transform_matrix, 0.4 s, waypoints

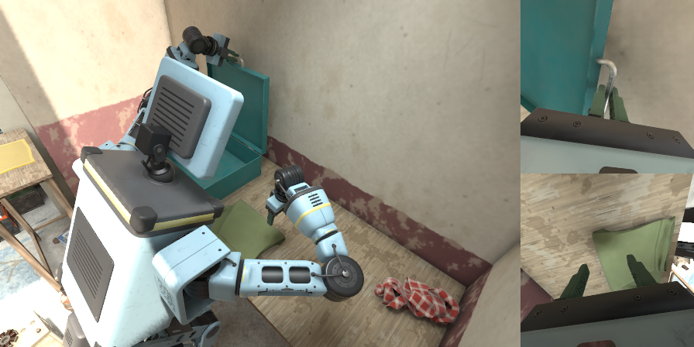R 423 -186 159, 1 14 -99, -100 2 -1, 69. L 678 331 520, 88 0 -48, 48 -1 88, 10. Base. Camera -77 -587 924, 53 53 -66, 72 -70 2
right matrix: -0.017 -1.000 0.009 0.423 -0.989 0.019 0.143 -0.186 -0.144 -0.007 -0.990 0.159; gripper: 0.069
left matrix: 0.003 0.476 0.879 0.678 1.000 -0.010 0.003 0.331 0.010 0.879 -0.476 0.520; gripper: 0.010
base: 0.000 0.000 0.000

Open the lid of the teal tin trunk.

right matrix: -0.018 -1.000 0.011 0.423 -0.989 0.020 0.150 -0.186 -0.150 -0.008 -0.989 0.159
left matrix: 0.004 0.472 0.882 0.715 1.000 -0.007 0.000 0.331 0.006 0.882 -0.472 0.518; gripper: 0.000
